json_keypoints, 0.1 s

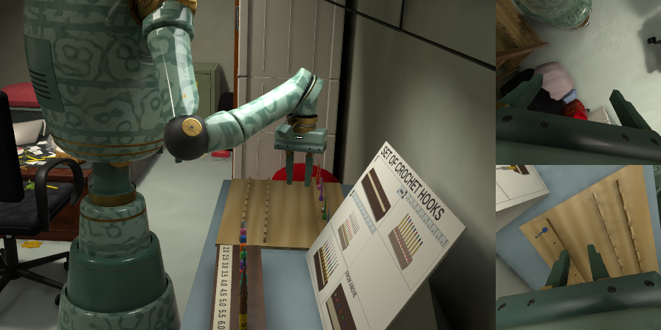R 248 -458 139, 0 0 -100, -58 82 0, 30. L 300 211 20, 0 0 -100, 0 100 0, 110. Base. Camera -597 -1326 566, 59 74 -31, 78 -62 2
{"right": {"points": [248.4, -457.5, 258.9, 262.6, -478.2, 138.9, 233.8, -437.3, 138.9]}, "left": {"points": [300.0, 210.6, 139.7, 299.9, 275.7, 19.8, 299.9, 145.7, 19.6]}, "base": [0.0, 0.0, 0.000]}

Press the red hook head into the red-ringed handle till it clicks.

{"right": {"points": [307.6, -418.0, 257.5, 322.3, -438.1, 137.4, 293.8, -396.9, 137.5]}, "left": {"points": [300.1, 210.7, 139.6, 300.0, 275.8, 19.6, 300.0, 145.8, 19.6]}, "base": [0.0, 0.1, 0.000]}
